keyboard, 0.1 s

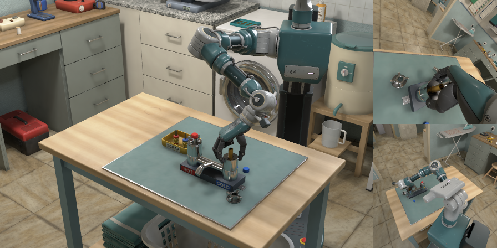R 136 888 1435, 0 100 0, -99 0 -13, 45, tips 15 17 124, 24 76 125, 6 77 125, -10 42 56, -22 42 51. Base. Camera 1001, -1 47 88, 100 1 0

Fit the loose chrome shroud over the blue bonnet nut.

> r1 w1 index 0 2 0 middle 0 2 0
